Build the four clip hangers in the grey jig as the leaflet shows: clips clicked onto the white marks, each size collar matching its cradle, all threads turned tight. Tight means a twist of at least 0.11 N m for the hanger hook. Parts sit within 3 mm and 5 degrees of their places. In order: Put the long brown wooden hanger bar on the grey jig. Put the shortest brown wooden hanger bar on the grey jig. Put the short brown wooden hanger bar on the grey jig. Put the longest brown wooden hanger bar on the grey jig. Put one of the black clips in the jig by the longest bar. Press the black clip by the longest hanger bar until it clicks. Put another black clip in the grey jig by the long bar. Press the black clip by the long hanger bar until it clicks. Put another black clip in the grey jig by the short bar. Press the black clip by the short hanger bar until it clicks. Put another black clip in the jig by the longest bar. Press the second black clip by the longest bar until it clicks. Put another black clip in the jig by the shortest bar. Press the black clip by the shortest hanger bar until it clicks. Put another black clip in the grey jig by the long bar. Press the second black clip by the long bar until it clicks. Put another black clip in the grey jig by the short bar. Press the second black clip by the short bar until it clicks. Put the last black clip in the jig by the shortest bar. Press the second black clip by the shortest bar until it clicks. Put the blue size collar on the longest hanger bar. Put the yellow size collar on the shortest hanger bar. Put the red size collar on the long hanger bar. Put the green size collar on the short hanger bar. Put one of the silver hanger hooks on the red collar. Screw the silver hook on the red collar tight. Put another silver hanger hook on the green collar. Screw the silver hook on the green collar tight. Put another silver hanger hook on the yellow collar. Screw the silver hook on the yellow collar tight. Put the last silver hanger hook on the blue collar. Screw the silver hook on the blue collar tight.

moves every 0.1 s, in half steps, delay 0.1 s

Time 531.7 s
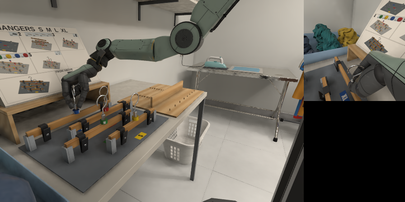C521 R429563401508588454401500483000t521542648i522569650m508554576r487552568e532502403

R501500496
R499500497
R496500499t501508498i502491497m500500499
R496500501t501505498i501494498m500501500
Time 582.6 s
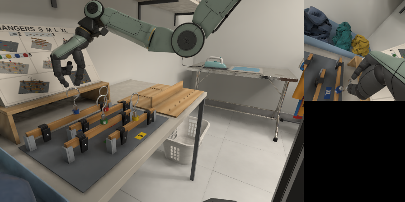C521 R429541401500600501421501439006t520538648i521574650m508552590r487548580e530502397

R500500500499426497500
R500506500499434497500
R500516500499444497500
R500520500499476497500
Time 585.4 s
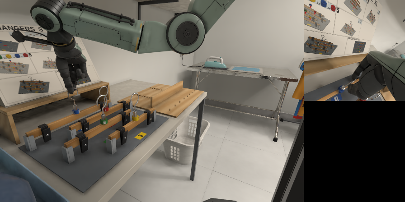C521 R429546401499600500496499600006t519538649i521574650m508552590r487548580e521498375

R505500497505568518500
R503500497507562519500
R503500497505540512500
hold
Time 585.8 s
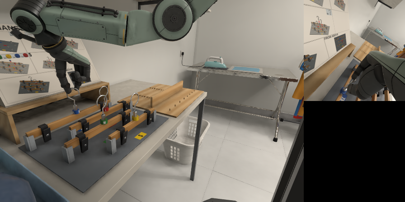C521 R430546400486599508546499589007t519538649i521574650m508552590r487548580e513490374

hold
hold
hold
R497496503495474490500
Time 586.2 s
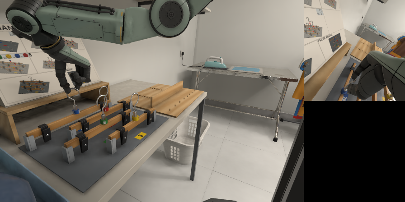C521 R430546400485598509551500586007t519538649i521575650m508552590r487548580e512489373

R494492505491446482500
R496488505493436481500
R499488504495432482500i500499500
R497488501498428487500i500499500
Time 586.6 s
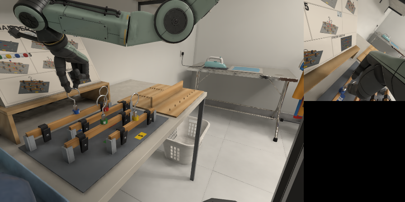C521 R429544401494600501521500598007t520538649i521574650m508552590r487548580e516493375

R498488499500424494500i500501500
R500488500500422500500i500501500
R502490501501424503500
R502494501499426502500
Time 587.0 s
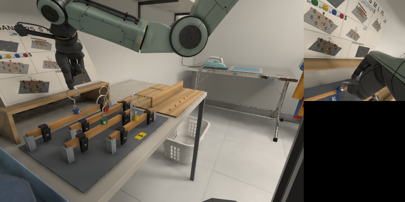C521 R429542401501600499465501594007t520538649i521574650m508552590r487548580e527502377

R500498500499428502500
R500500500499428502500
R500502500497430501500
R499500502497432501500
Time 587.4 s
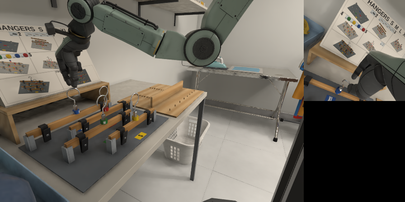C521 R429541401501600501420500560007t520538649i521574650m508552590r487548580e538509382

R499500502497432501500
R500502500497432501500
R500502500497432501500
R500500500498432499500
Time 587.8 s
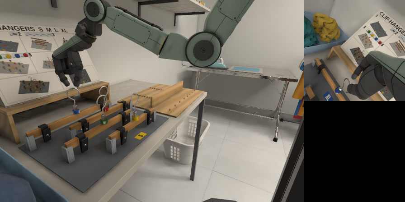C521 R429541401500600501401500512007t520538649i521574650m508552590r487548580e540510388

R500500500498432499500
R499500502498430499500
R500502500496428499500
R498500499496426499500
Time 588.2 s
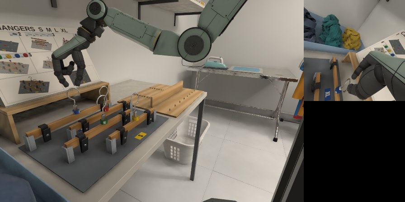C521 R429541401500600501408500460007t520538649i521574650m508552590r487548580e535506394

R500500500498426499500
R500498500499426497500
R500500500499426497500
R500508500499434497500
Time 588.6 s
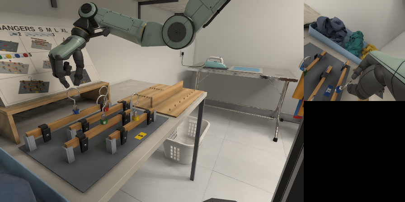C521 R429541401499600501438500421007t520538649i521574650m508552590r487548580e523496401

R501518498499448497500
R501520498498482499500
R502516501498518499500
R502510501500546500500
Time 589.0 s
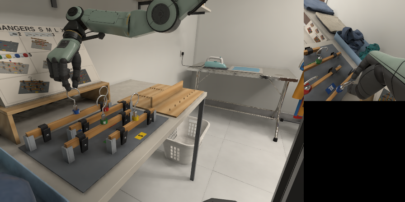C521 R429544401500600500476500403007t520538649i521574650m508552590r487548580e513486404

R502504501500562500500
R503502499500572500500
R501500498502576501500
R500502500502576501500t499500500i500499500
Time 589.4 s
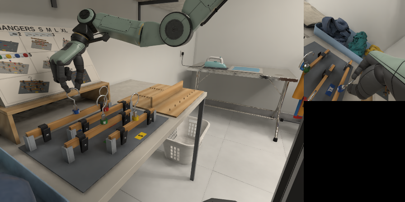C521 R429546401501600500438500422007t520538649i521575650m508552590r487548580e524498401

R500502500500574500500
R500500500500570500500
R500500500502568501500
R500502500502568501500t501501500
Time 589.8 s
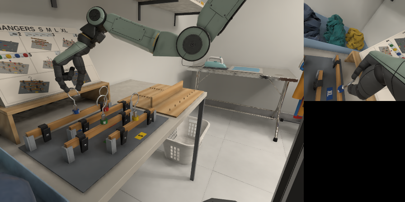C521 R429546401501600499406501467007t519537649i521575650m508552590r487548580e536507393

R500502500502566501500
R500500500502566501500
R503502499502566501500
R500502500502566501500
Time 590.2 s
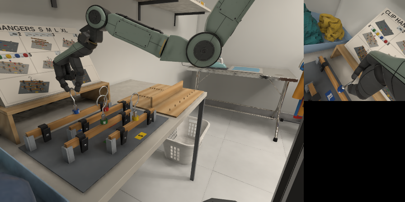C521 R429546401501600499402501518007t519538649i521575650m508552590r487548580e541510387

R500502500503566499500
R500500500503566499500i499499500
R500500500503568499500
R500502500503566499500
